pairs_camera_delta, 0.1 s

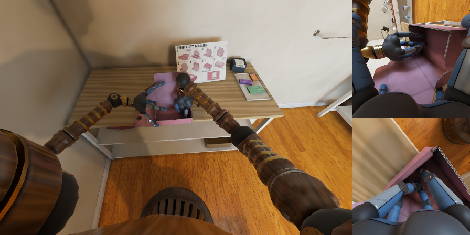R 66 -44 976, 10 56 82, -99 15 2, 0, tips 0 24 161, 32 5 190, 0 28 187, -32 3 189. L -89 -78 884, 94 7 32, -15 97 21, 195, tips 0 137 159, 137 0 162, 0 -138 162, -138 0 162. Base. Head 8 55. Camera 1608, 0 -57 -82

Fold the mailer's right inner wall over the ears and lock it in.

R: position x=+2 y=+5 z=+6 rotation rx=+0.0 ry=+0.8 rz=-0.5 thumb thumb_x=+0 thumb_y=+2 thumb_z=-1 index index_x=+0 index_y=+0 index_z=+0 middle middle_x=-2 middle_y=+0 middle_z=+0 ring ring_x=-1 ring_y=-2 ring_z=+0 | L: position x=+5 y=-3 z=+1 rotation rx=-0.8 ry=+0.0 rz=+0.0 thumb thumb_x=+0 thumb_y=-12 thumb_z=+10 index index_x=-12 index_y=+0 index_z=+7 middle middle_x=+0 middle_y=+12 middle_z=+7 ring ring_x=+12 ring_y=+0 ring_z=+7 | base forward=+0 left=+0 turn_left=+0.0 | head pan=+0.2 tilt=+0.0
